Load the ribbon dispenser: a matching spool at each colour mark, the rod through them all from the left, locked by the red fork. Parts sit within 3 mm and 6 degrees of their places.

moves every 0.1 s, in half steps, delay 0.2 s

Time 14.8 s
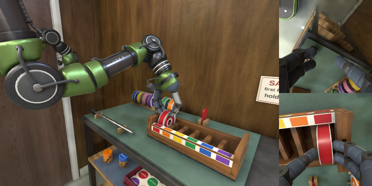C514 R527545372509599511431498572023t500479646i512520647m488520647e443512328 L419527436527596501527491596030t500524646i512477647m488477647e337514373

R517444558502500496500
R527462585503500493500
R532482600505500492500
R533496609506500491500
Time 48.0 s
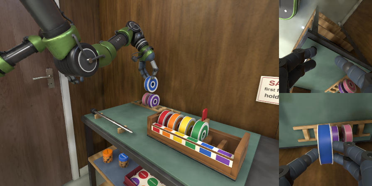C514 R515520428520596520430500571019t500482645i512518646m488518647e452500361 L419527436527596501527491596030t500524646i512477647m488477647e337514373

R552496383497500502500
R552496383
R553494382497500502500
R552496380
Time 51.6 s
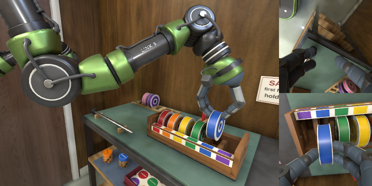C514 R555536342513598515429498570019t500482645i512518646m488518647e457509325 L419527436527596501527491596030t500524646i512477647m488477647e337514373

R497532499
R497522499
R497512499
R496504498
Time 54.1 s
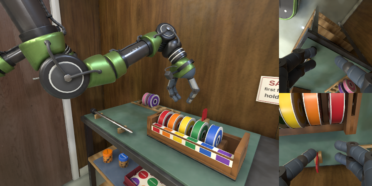C514 R542535381515597516429499571030t500476645i512523646m488523646e455508337 L419527436527596501527491596030t500524646i512477647m488477647e337514373

R454500616
R456498615
R456498615502502499500
R456500615
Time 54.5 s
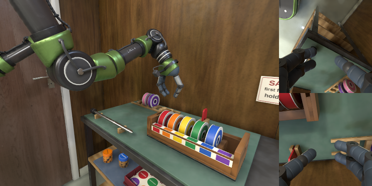C514 R534535402517597517429500571030t500476645i512523646m488523646e455506346 L419527436527596501527491596030t500524646i512477647m488477647e337514373

R456500615
R457504612501500497500
R459514608
R463524599
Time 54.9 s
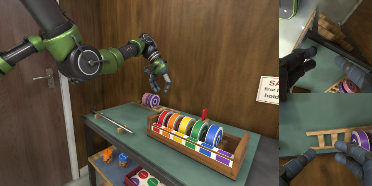C514 R527536423517597517430500572030t500476645i512523646m488523646e456500357 L419527436527596501527491596030t500524646i512477647m488477647e337514373

R470528580
R476526560503500501500
R485516533
hold
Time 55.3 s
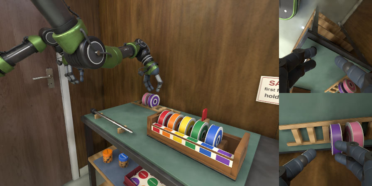C514 R521539442519597517430501571030t500476645i512523646m488523646e456493369 L419527436527596501527491596030t500524646i512477647m488477647e337514373

hold
R499498498
hold
R499502498i500501500
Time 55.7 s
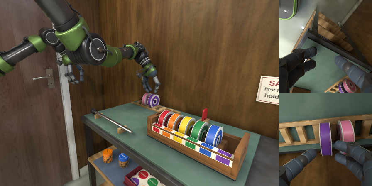C514 R519542446518597518430500572030t500476645i512523646m488523646e456491372 L419527436527596501527491596030t500524646i512477647m488477647e337514373

R501510502t500504499i500498500m500498500
R500520504501502497500t500501500m500499500
R503528505t500503500i500498500m500498500
R503530505t500500501m500500501
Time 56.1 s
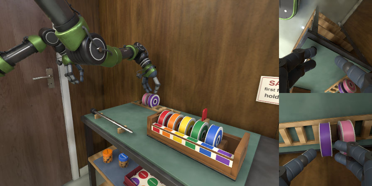C514 R519542446518597518430500571029t500476645i512523646m488522646e456491372 L419527436527596501527491596030t500524646i512477647m488477647e337514373

R505526504500500500500m500500501
R501520502t500499500m500501500
R500510500
R499504498
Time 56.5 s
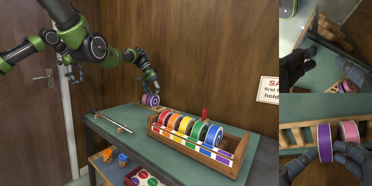C514 R520548448519597518431501572027t500478646i512521646m488522647e457490373 L419527436527596501527491596030t500524646i512477647m488477647e337514373

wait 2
Ri500500501
Rt500504500i500497501m500496500
Rt500505500i500496500m500495500
Ri500495500m500495500
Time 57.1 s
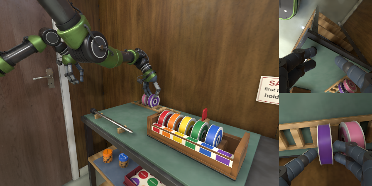C514 R520549448519597518431501572027t500477645i512521646m488522647e457489374 L419527436527596501527491596030t500524646i512477647m488477647e337514373

Rt500505500i500494500m500495500
Rt500502499i500498499m500498499
Rt500505497i500496498m500496498
Rt500509496i500494497m500494497
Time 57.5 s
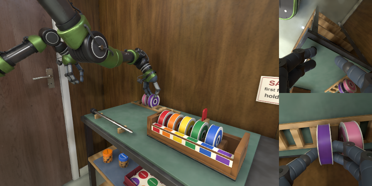C514 R520549448519597518431501572020t500481646i512518647m488518647e457489374 L419527436527596501527491596030t500524646i512477647m488477647e337514373

Rm500494498
R499492498
R499472498
R500446493
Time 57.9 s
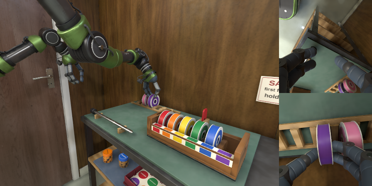C514 R520549448519597518431501572019t500482645i512517646m488518646e457489374 L419527436527596501527491596030t500524646i512477647m488477647e337514373

R507426474
R518418449498500501500
R527420422
R533428406499500503500
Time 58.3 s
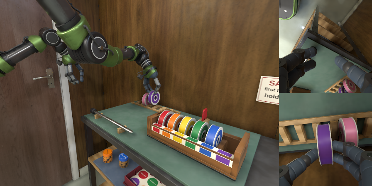C514 R521544447519597518431501572019t500482645i512518646m488518646e457490372 L419527436527596501527491596030t500524646i512477647m488477647e337514373

R536440395498500504500
R540450390
R542462386
R543474384497500502500
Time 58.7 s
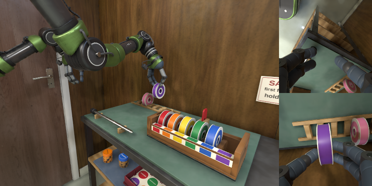C514 R525530434518597517431500572019t500482645i512518646m488518646e458496364 L419527436527596501527491596030t500524646i512477647m488477647e337514373

R542484382
R542488382
R543488381498500501500
R543488381
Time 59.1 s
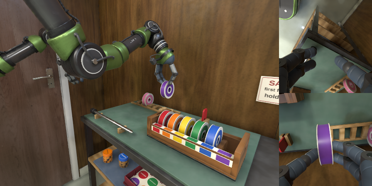C514 R534524411516597516430500572019t500482645i512518646m488518646e460501354 L419527436527596501527491596030t500524646i512477647m488477647e337514373

R542488382497500502500
R542488382
R542488382
R543488381497500499500
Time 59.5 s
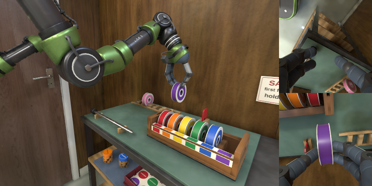C514 R542522390515598515430500572019t500482645i512518646m488518646e461504344 L419527436527596501527491596030t500524646i512477647m488477647e337514373

R542488382
R541488380497500502500
R540490383
R539496386497500502500
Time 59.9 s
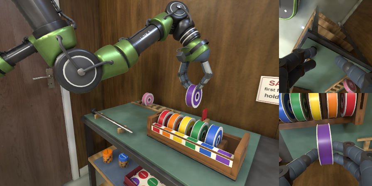C514 R550521369514598514430500572019t500482645i512518646m488518646e463505336 L419527436527596501527491596030t500524646i512477647m488477647e337514373

R540504390
R537510397
R530514413
R521512432
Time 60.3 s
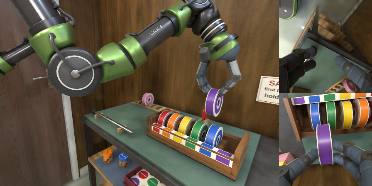C514 R558520348513598513430500571019t500482645i512518646m488518646e466505330 L419527436527596501527491596030t500524646i512477647m488477647e337514373

R511508460
R503502482
hold
hold
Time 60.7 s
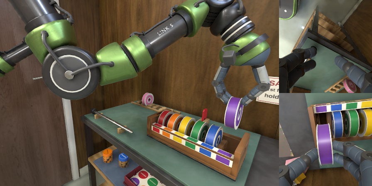C514 R563522336513598513430500571019t500482645i512518646m488518646e467505325 L419527436527596501527491596030t500524646i512477647m488477647e337514373

R498520497499500503500
R498544497
R498564497
R496570498t500507498m500493498
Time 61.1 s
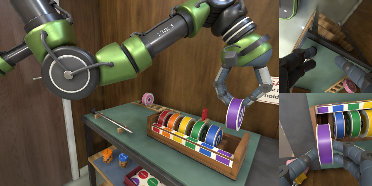C514 R563524335513598512430500571019t500482645i512518646m488518646e467505325 L419527436527596501527491596030t500524646i512477647m488477647e337514373

R496566498
R496558498
R497548499
R497542499
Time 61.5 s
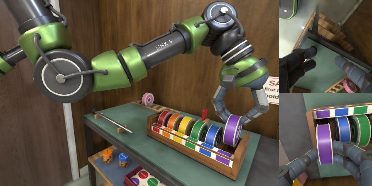C514 R563536334511599512430499571019t500482645i512518646m488518646e463507324 L419527436527596501527491596030t500524646i512477647m488477647e337514373

R497532499
R497522499
R497510499
hold
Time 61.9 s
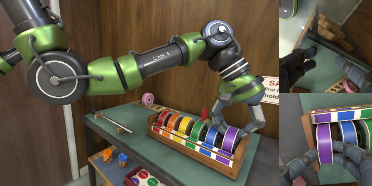C514 R563544334511599512430499571019t500482645i512518646m488518646e461508324 L419527436527596501527491596030t500524646i512477647m488477647e337514373

hold
R499500498501500502500t500505499i500496499m500495499 L514510484503508501500t500499500
R500500496t500502500i500498500m500498500 L532522468503516501500t500495498i500503499m500503499
Rt500499500i500501500m500501500 L554538450506524501500t500498500i500502500m500502500
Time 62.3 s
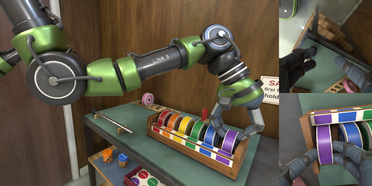C514 R563546334511599512430499571019t500482645i512517646m488518646e461508324 L419527436527596501527491596030t500524646i512477647m488477647e337514373

R499496498t500497500i500502500m500502500 L566546440507530500500t500497499
R499482498t500496500i500503500m500503500 L574552433508534502500t500495498i500504499m500504499
R499462498t500496500 L576554429508536502500t500501500i500500501m500500501
R497440499t500498500 L579554430507536500500
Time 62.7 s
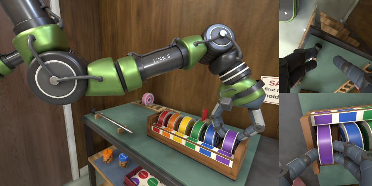C514 R563546334511599513430498571021t500481645i512519647m488519647e462508323 L427532429526596501539489592025t500521645i512479646m488479646e337514372

R497430499i500502500m500502500 L577552431507536500500i500499501m500499501
R496436500t500499500 L570548435507536500500
R497450499 L563546439507534500500
R497468499 L563546442504524500500
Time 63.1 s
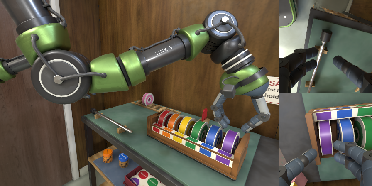C514 R563537334511599513430498572027t500477645i512521647m488522647e463507324 L442542416525597500558485580025t500521645i512479647m488479647e340514372

L561548443
L554542450
L541534460
L523520476
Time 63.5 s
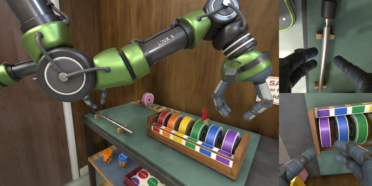C514 R563531334511599513430498571029t500477645i512523647m488523647e465506324 L452550407524597500570483570026t500522645i512479647m488479647e345513372

hold
hold
hold
hold
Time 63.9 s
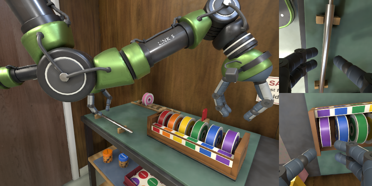C514 R563531334511599513430498571029t500477645i512523647m488523647e465506324 L459556401524597499570483569026t500522645i512479647m488479647e349512372

hold
hold
L498498501
L497498502
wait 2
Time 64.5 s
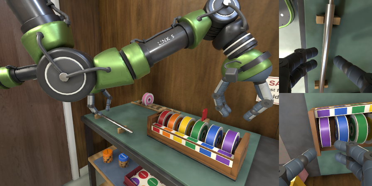C514 R563531334511599513430498571029t500477645i512523647m488523647e465506324 L459556401524597499570483569026t500522645i512479647m488479647e349512372

hold
L497510499
L500522500
L503530501
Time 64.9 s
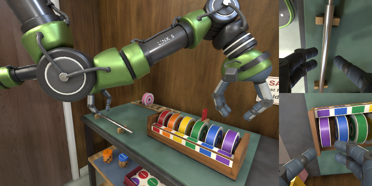C514 R563531334511599513430498571029t500477645i512523647m488523647e465506324 L459556401524597499570483569026t500522645i512479647m488479647e349512372

L504530500502502499500
L503526501
L502518499
L500510500
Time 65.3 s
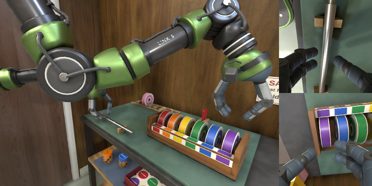C514 R563531334511599513430498571029t500477645i512523647m488523647e465506324 L460561401524597500570483569026t500522645i512479647m488479647e349512372

hold
L499500498
hold
hold
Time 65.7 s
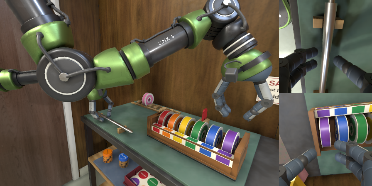C514 R563531334511599513430498571029t500477645i512523647m488523647e465506324 L460563401525597500571482568026t500522645i512479647m488479647e349512372

Lt500496500i500506499m500506499
L497498499
Li500506500m500506500
Lt500496500i500505500m500505500
Lt500496500i500505500m500505500
Lt500496500i500505500m500505500
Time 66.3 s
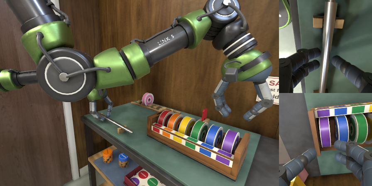C514 R563531334511599513430498571029t500477645i512523647m488523647e465506324 L460563401525597500571482568017t500518645i512484646m488484646e349512372

Lt500496500i500505500m500505500
Lt500496498i500504498m500504498
Lt500487494i500511495m500511495
Lt500478488i500517491m500517491
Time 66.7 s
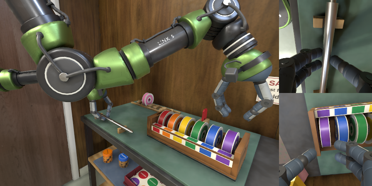C514 R563531334511599513430498571029t500477645i512523647m488523647e465506324 L460563401525597500571482569011t500515646i512488647m488488647e349512372

L501484502t500477488i500518491m500518491
L503460505i500519491m500519491
L520444521
L547446546
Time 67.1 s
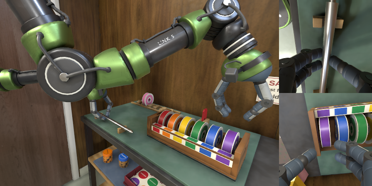C514 R563531334511599513430498571029t500477645i512523647m488523647e465506324 L461562401524597500571482569007t500513644i512489646m488489646e349512372

L572460566
L585476572
L580488563
L567496550
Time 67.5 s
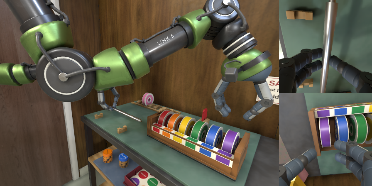C514 R563531334511599513430498571029t500477645i512523647m488523647e465506324 L470554410525597500571482568007t500513644i512489646m488489646e358510375

L545498531
L521498515
L505496504
hold
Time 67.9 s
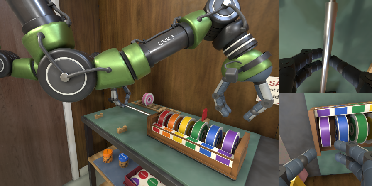C514 R563531334511599513430498571029t500477645i512523647m488523647e465506324 L482553418524597499571483568007t500513644i512489646m488489646e372503381

hold
hold
L505500492499500498500
L511500488
L516500480499502498500
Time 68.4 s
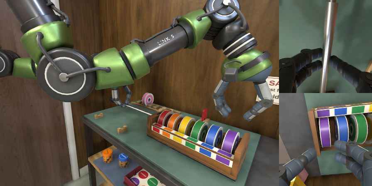C514 R563531334511599513430498571029t500477645i512523647m488523647e465506324 L482553418525597500571482569007t500513644i512489646m488489646e373503381

L518500477
L522500475
L524498474
L529496468
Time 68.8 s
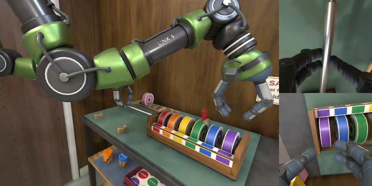C514 R563531334511599513430498571029t500477645i512523647m488523647e465506324 L484554416525597499571482568007t500513644i512489646m488489646e375502381

L534496460
L541498453
L546496450
L550496445
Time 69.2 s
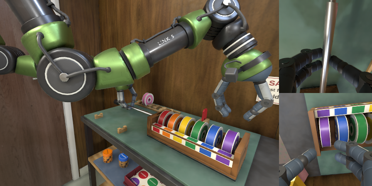C514 R563531334511599513430498571029t500477645i512523647m488523647e465506324 L490554410525597499571482568007t500513644i512489646m488489646e379499379

L550496445
L550498445
L549498443
L550496445
